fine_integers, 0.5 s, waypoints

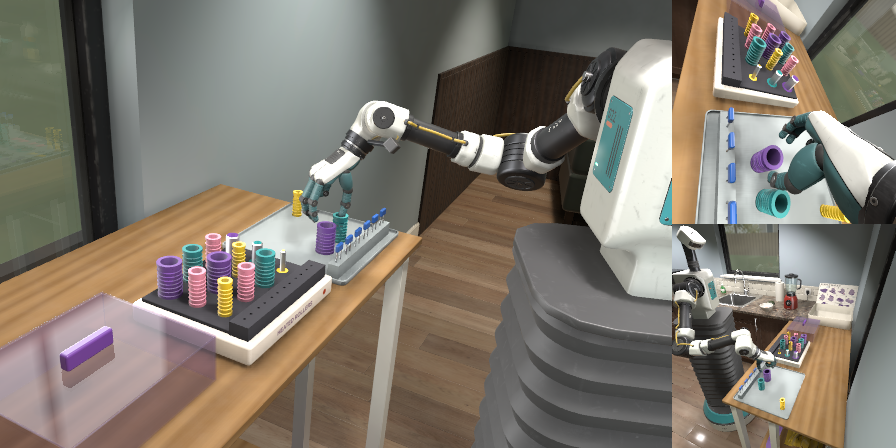R 466 -414 95, 0 0 -100, 83 56 0, 53, tips 15 13 124, 24 81 125, 6 81 125, -10 40 66, -21 39 59. Base. Camera 352 794 601, 7 -91 -40, -99 -11 7
46579,-41405,9467,14752,27720,43,5331,1483,1286,12444,2400,8133,12501,625,8101,12542,-991,3992,6580,-2118,3882,5943,0,0,0

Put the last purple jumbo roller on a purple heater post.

46722,-41425,8769,14767,27705,23,5361,1498,1283,12445,2398,8151,12502,620,8172,12537,-995,3982,6573,-2087,3888,5954,4,5,0
